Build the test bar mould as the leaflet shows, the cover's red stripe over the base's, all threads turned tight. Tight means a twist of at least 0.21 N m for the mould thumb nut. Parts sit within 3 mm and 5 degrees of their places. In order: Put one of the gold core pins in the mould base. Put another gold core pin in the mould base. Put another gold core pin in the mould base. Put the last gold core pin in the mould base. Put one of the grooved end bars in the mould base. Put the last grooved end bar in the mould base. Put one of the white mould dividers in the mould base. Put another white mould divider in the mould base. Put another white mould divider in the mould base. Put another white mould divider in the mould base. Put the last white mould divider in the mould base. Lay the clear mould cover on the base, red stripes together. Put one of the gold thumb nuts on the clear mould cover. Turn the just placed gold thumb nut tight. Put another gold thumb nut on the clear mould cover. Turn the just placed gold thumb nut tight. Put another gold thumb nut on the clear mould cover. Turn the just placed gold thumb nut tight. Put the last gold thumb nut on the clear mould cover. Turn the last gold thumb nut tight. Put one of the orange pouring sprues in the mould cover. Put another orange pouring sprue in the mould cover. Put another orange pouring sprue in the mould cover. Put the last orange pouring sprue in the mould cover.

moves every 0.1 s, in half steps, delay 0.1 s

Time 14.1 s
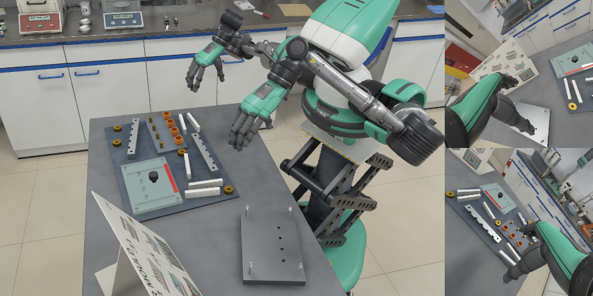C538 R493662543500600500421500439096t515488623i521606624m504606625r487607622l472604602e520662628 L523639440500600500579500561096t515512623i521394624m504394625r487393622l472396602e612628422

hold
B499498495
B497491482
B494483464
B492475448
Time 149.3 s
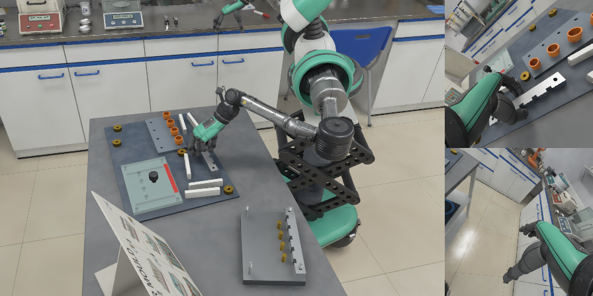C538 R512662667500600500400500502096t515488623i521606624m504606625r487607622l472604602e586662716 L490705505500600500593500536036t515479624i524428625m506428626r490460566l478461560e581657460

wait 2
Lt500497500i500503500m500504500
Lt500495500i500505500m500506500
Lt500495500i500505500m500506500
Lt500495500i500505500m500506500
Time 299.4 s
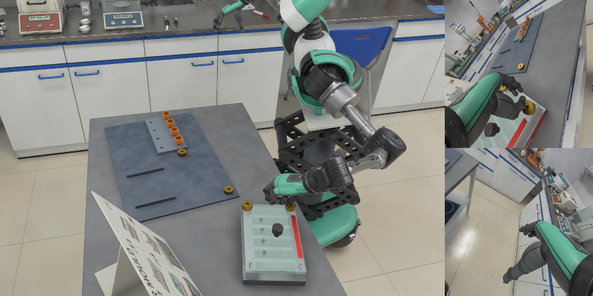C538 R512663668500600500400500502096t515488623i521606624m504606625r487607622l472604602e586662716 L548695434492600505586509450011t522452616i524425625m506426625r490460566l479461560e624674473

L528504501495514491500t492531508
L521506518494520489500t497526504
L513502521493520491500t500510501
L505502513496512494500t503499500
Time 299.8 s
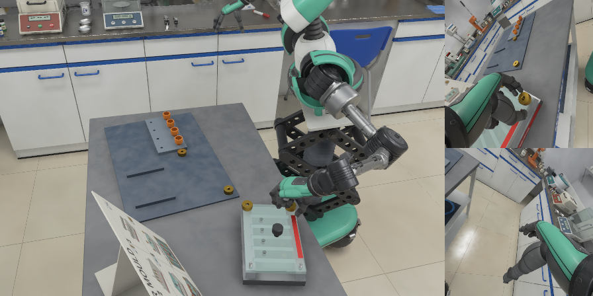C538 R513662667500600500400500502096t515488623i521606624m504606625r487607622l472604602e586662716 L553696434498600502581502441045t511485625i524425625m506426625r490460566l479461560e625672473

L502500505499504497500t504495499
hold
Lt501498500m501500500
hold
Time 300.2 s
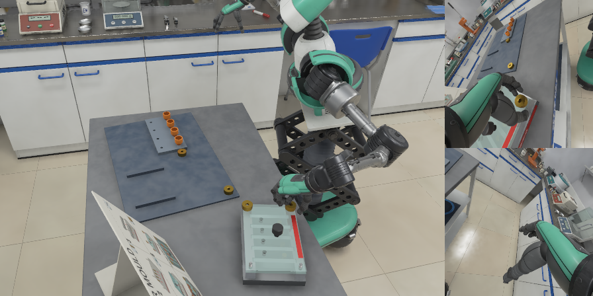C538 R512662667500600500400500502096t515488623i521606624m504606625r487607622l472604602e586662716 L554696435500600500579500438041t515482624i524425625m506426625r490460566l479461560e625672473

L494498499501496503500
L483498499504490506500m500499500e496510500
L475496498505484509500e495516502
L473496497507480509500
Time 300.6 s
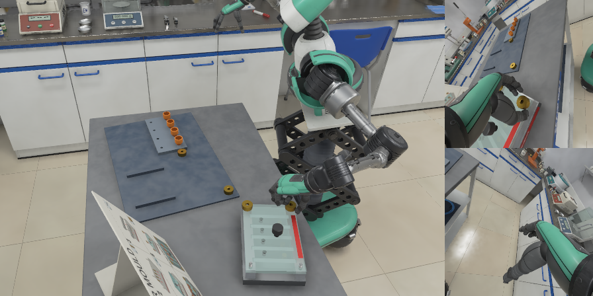C538 R512662667500600500400500502096t515488623i521606624m504606625r487607622l472604602e586662716 L551696435497600503582504443042t516483625i524425625m507425625r490460566l479461560e625674473

L467496501505484509500
L458498506t497494499
L459500519501498503500t496489499m500501500
L466500538t494481498
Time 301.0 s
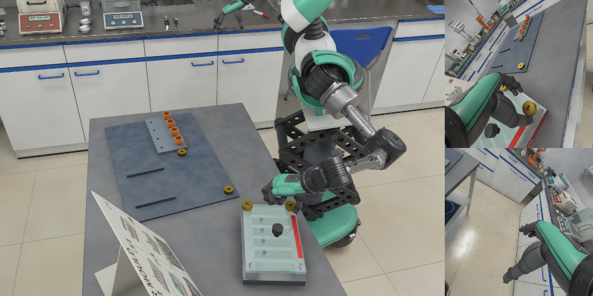C538 R513662667500600500400500501096t515488623i521606624m504606625r487607622l472604602e586662716 L546695436494600505586508450060t520501624i524425625m507425625r490460566l479461560e624674472

L488500547t493472499
L513500545t501467498
L538498529t513471498
L546498498t511489499
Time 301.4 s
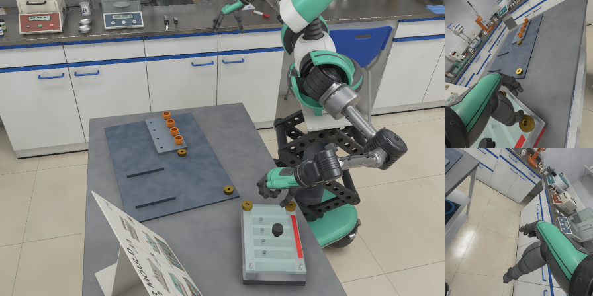C538 R512663667501600500400501502096t515488623i521606624m504606625r487607622l472604602e586662716 L546695443493600505586508449029t511470622i524425625m507426625r490460566l479461560e628676476

L533500473t504506502e501504503
L515502461t502513503
L495502461t498519504
L483504462t491523504
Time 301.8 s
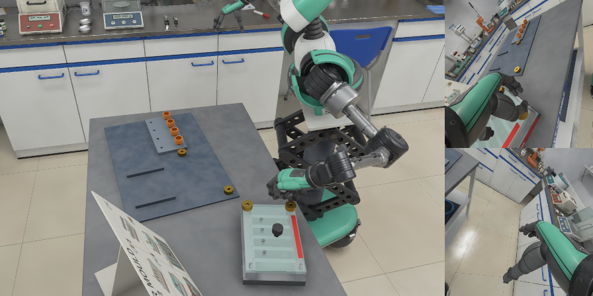C538 R513663668500600499400500502096t515488623i521606624m504606625r487607622l472604602e586662716 L550694439493600505586509450024t528465621i524425625m507426625r490460566l479461560e627676476

L468506469t485525503
L455506478t480527503
L454508496t472526502
L469508522t466523501
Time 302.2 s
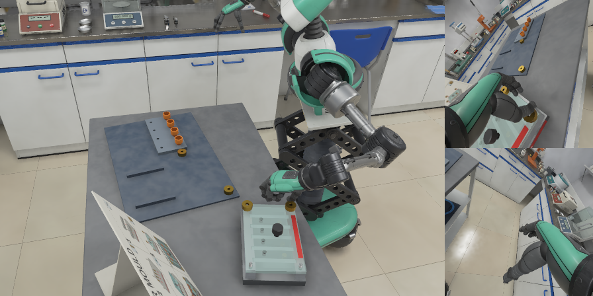C538 R513662668500600499400500502096t515488623i521606624m504606625r487607622l472604602e586662716 L543694438493600506587509451036t534477623i524425625m507426625r490460566l479461560e623674472

L502510536t467521499
L538506538t482515497e534524532
L555502519t494510499
L560502493t505512501
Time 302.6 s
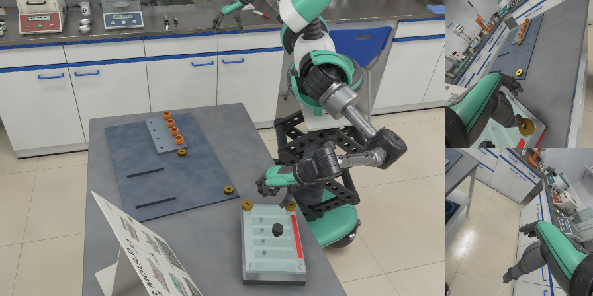C538 R512662667501600500400501502096t515488623i521606624m504606625r487607622l472604602e586662716 L546695444492600504586509449038t491479619i524425625m507426625r490460566l479461560e628677476

L548504470t513516504
L530504456t517523505
L511504455t519530506
L493508465t522530505
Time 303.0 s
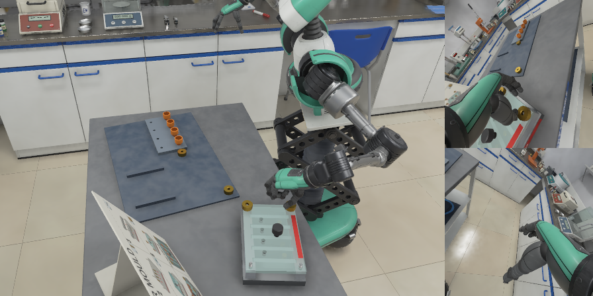C538 R512662667500600500400500502096t515488623i521606624m504606625r487607622l472604602e586662716 L550694437493600505585509449046t501487623i524425625m507426625r490460566l479461560e627675475

L468506482t518509502
L450500496t506490501
L454498517t500484500
L471498542t496478500e506510507
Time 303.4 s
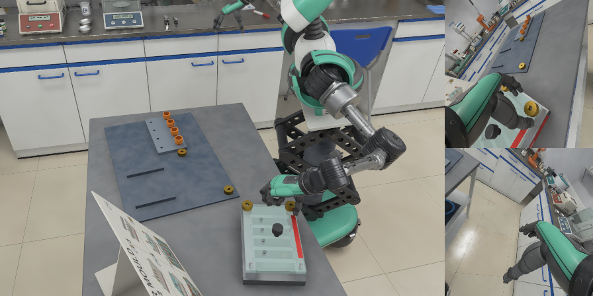C538 R513662667500600500400500501096t515488623i521606624m504606625r487607622l472604602e586662716 L544695435494600505586508450064t520505624i524425625m507426625r490460566l479461560e623673472

L495498557t494469499e525522524
L518496554t496462498
L533496536t505458497
L537494511t516457497
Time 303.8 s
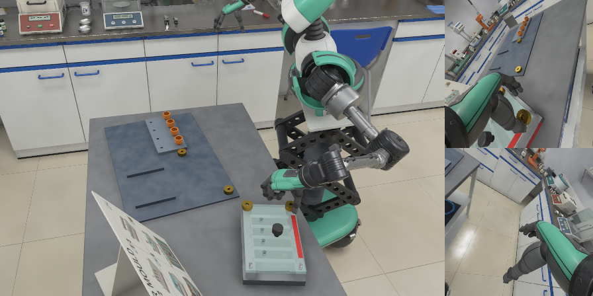C538 R513662666500600500400500501096t515488623i521606624m504606625r487607622l472604602e586662716 L548696441493600504586508450061t498502622i524425625m507426625r490460566l479461560e627676475

L526494489t520457495
L506496472t515461493
L486498461t505478494
L472500464t499492498
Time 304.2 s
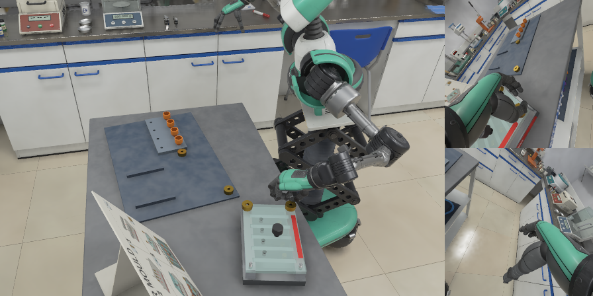C538 R513662668500600499400500502096t515488623i521606624m504606625r487607622l472604602e586662717 L551695438493600505586509450016t526457617i524425625m507426625r490460566l479461560e628675476

L461500475t494503503
L452500490t491512505
L457502514t491518506e482502490
L475500544t494519504e507514509
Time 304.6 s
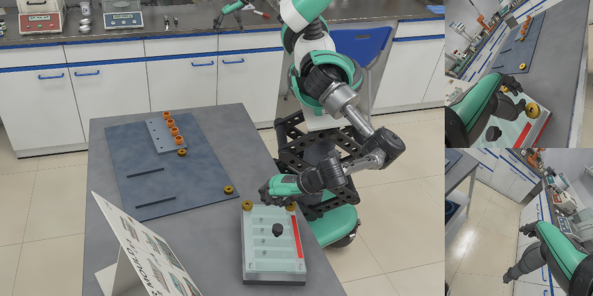C538 R512662667500600500400500502096t515488623i521606624m504606625r487607622l472604602e586662716 L543695435493600505586509450021t519461620i524425625m507426625r490460566l479461560e623673472

L505498554t497516503e527516523
L535498545e537518531
L550498519t500505501
L552500490
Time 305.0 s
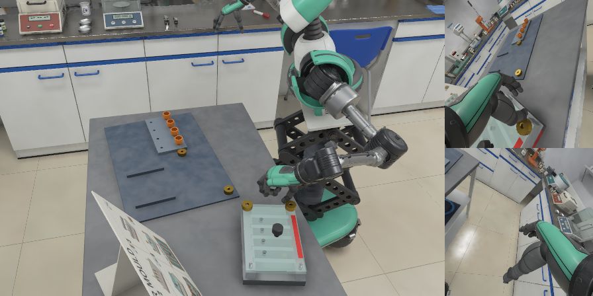C538 R512662667500600500400500502096t515488623i521606624m504606625r487607622l472604602e586662716 L547695444493600504586508450038t515479624i524425625m507426625r490460566l479461560e629677477

L538502468
L514500456
L489500459t499502500
L473500467t496502500
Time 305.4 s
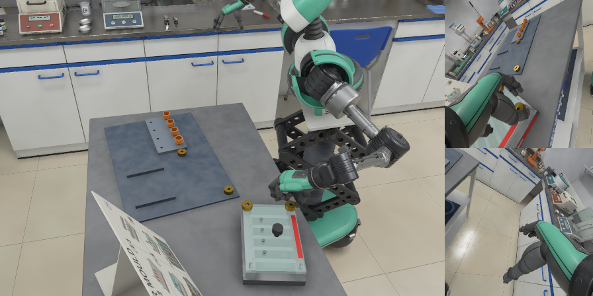C538 R513662667500600500400500502096t515488623i521606624m504606625r487607622l472604602e586662716 L551695437493600505586509450042t520483625i524425625m507426625r490460566l479461560e628675476

L478500471t493499500
L500500470t493494499
L516500478496504498500t494492499
L518500499493512495500t495492499
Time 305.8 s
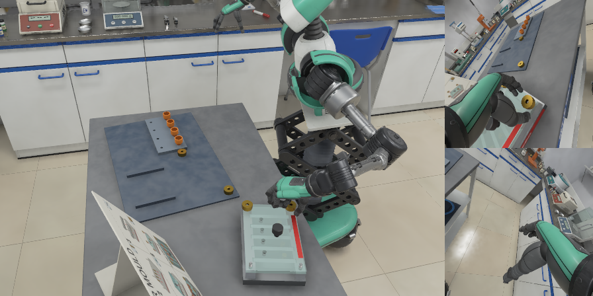C538 R512662667500600500400500502096t515488623i521606624m504606625r487607622l472604602e586662716 L551695432493600505586508449043t514484624i524425625m507426625r490460566l479461560e625673473

L513502514493518491500t497494499
L514502519494520489500t501497500
L511502515495516491500t503501500
hold
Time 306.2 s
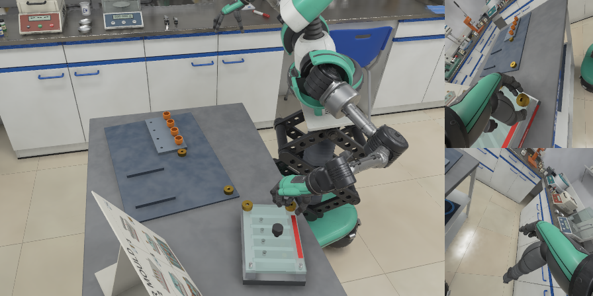C538 R512662667500600500400500502096t515488623i521606624m504606625r487607622l472604602e586662716 L554696434500600501579501439038t513479624i524425625m507426625r490460566l479461560e625672473

hold
hold
L500500500500502500500
hold
hold
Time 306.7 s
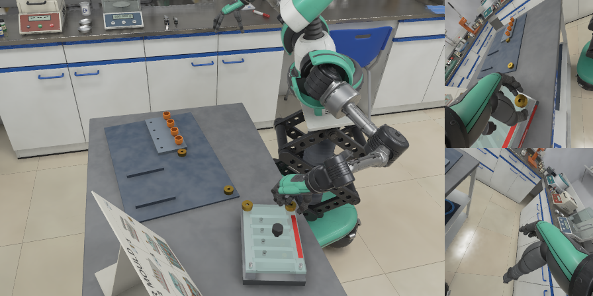C538 R512662667500600500400500502096t515488623i521606624m504606625r487607622l472604602e586662716 L554696435500600500578500438039t515480624i524425625m507426625r490460566l479461560e625672473

L489498500503492503500e496510500
L477496499506484507500m500499500
L470496498507480509500
L470496498506480511500
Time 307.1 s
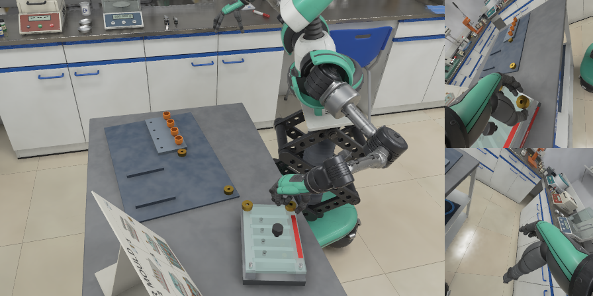C538 R512662667500600500400500502096t515488623i521606624m504606625r487607622l472604602e586662716 L551696435497600503582504443040t515481624i524425625m507426625r490460566l479461560e625673473

L464496502t500498500
L460498511t500495500
L467500532t501493500
L484500548t503492500
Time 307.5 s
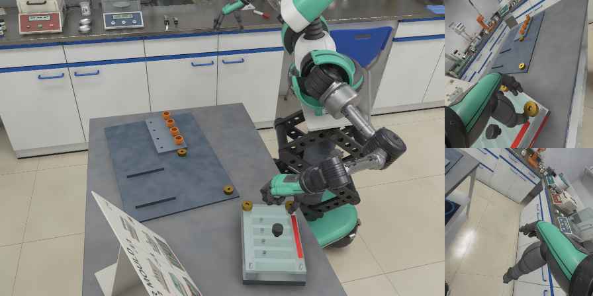C538 R513662667500600500400500502096t515488623i521606624m504606625r487607622l472604602e586662716 L544695436493600504586508449045t512485624i524425625m507425625r490460566l479461560e624674472

L515500546t505492500
L539500532t507496500e529520528
L547500503502498501500t503500500
L539502480t501504501
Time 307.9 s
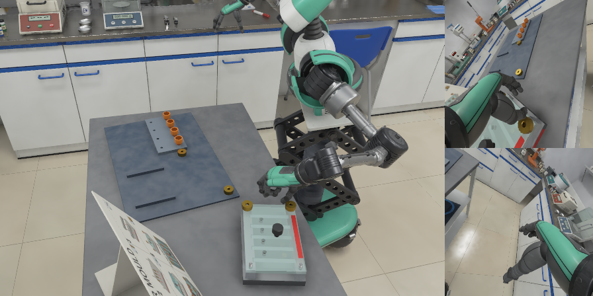C538 R512662667500600500400500502096t515488623i521606624m504606625r487607622l472604602e586662716 L547695443493600504586508449035t516476624i524425625m507425625r490460566l479461560e629677477

L524502465t498506501
L508502460t496509501
L487502464t493509500
L473502471t489508500
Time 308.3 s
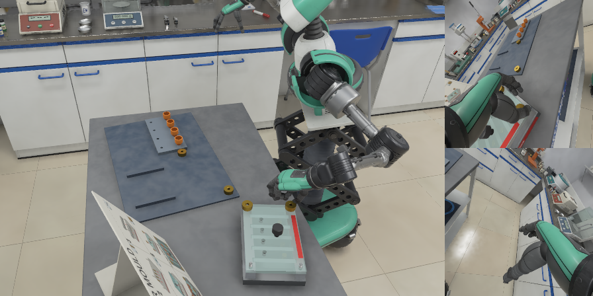C538 R513662668500600500400500502096t515488623i521606624m504606625r487607622l472604602e586662716 L551695438493600505586509450039t525480624i524425625m507425625r490460566l479461560e627675475

L459502485t489502500
L455500504t489495499
L464498528t489489499
L477498544t487479499
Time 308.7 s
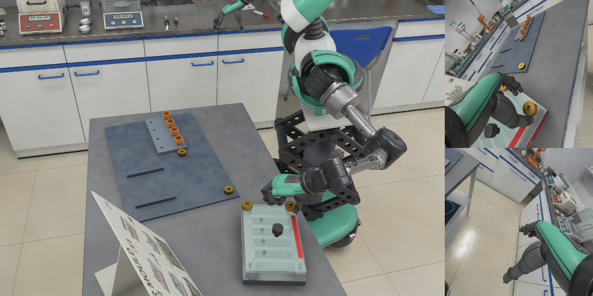C538 R513662667500600500400500501096t515488623i521606624m504606625r487607622l472604602e586662716 L546695436494600505587508451061t520501624i524425625m507425625r490460566l479461560e625674473

L500498546t490471499
L525500537t505470499e528520527
L541498511t510479499
L541498485t509492499
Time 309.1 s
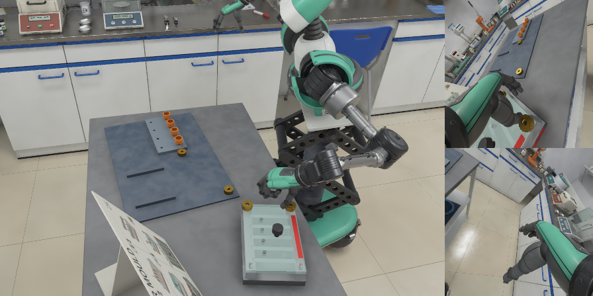C538 R512662667501600500400501502096t515488623i521606624m504606625r487607622l472604602e586662716 L546695443493600505586508449032t505472622i524425625m507425625r490460566l479461560e628677477

L526500465t507502501
L508504460t506512503
L491504461t503521506
L479504467t498527507
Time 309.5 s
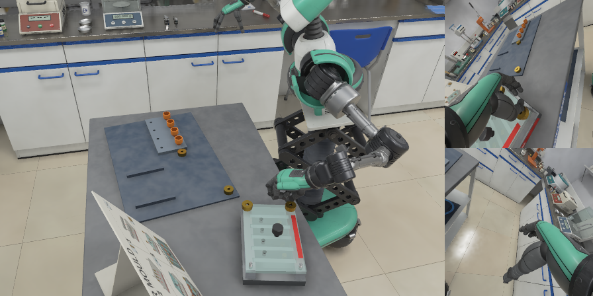C538 R512663668500600500400500502096t515488623i521606624m504606625r487607622l472604602e586662716 L550695438492600505586509449016t522456618i524425625m507425625r490460566l479461560e627675475

L466504477t493533507
L458506491t489536506
L470508520t487536503
L491506546t492527500e517516516
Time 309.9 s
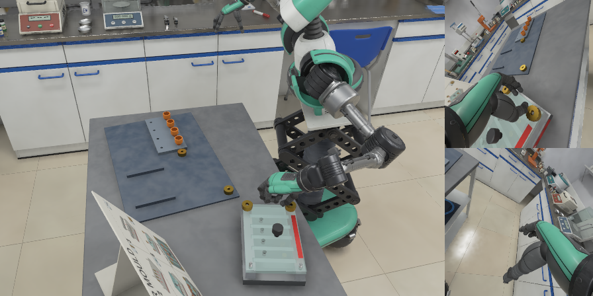C538 R512662667500600500400500502096t515488623i521606624m504606625r487607622l472604602e586662716 L542695436493600505586509450041t516481625i524425625m507425625r490460566l479461560e623673472

L523502553e533522529
L546500539t506507500e538520534
L558500512t517503502e533514529
L560500487t525505504
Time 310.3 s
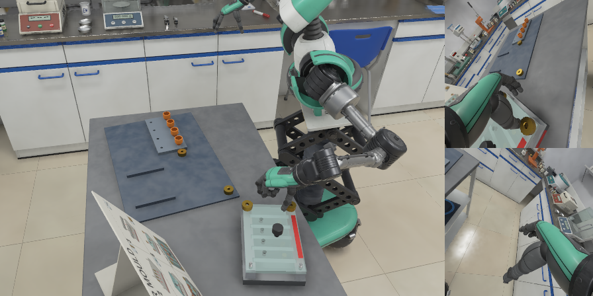C538 R512662667501600500400501502096t515488623i521606624m504606625r487607622l472604602e586662716 L545695443492600504585509448046t489486620i524425625m507425625r490460566l479461560e628676476

L544502469t532510505
L525502463t534517506
L503506467t535519505
L481504479t529506501
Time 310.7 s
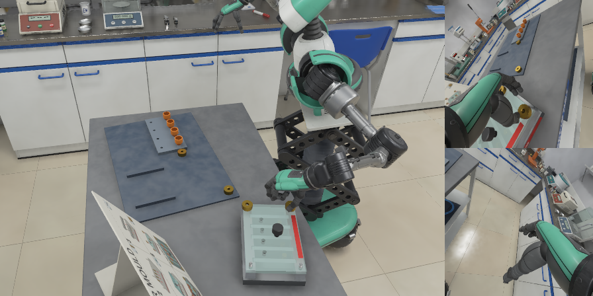C538 R512662667500600500400500501096t515488623i521606624m504606625r487607622l472604602e586662716 L551695436493600505585509449050t514490625i524425625m507425625r490460566l479461560e627675475

L456500490t500493500
L446498503t489490500
L461498529t492487500
L480498552t493477500
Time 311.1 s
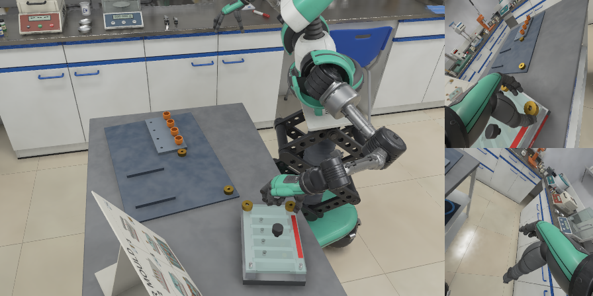C538 R513662667500600500400500501096t515488623i521606624m504606625r487607622l472604602e586662716 L544695435494600505586508450063t525503624i524425625m507425625r490460566l479461560e624673472

L506498557t492468499e531522529
L527498549t500462498e534522532
L539496525t512460498e528518527
L539496501t522460498
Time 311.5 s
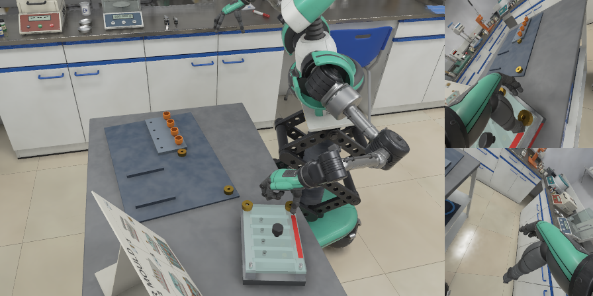C538 R513662666500600500400500502096t515488623i521606624m504606625r487607622l472604602e586662716 L548696441493600504586508449058t494498621i524425625m507425625r490460566l479461560e629676477

L519494480t525459496
L497496471t520463494
L475498467
L467498471t499485495
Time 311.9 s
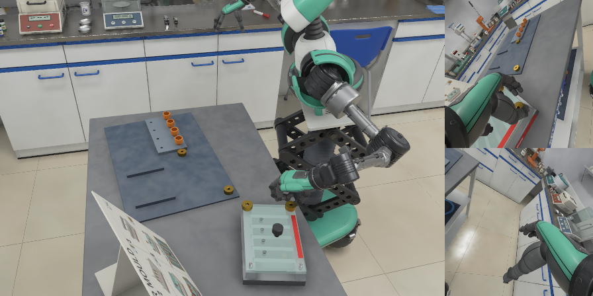C538 R513662668500600500400500502096t515488623i521606624m504606625r487607622l472604602e586662717 L552695437493600505586509450028t527468622i524425625m507425625r490460566l479461560e627675475

L481498468t493491498
L504498465497502501500t488497500
L513498475494508498500t482502502
L513500490492516492500t477510505
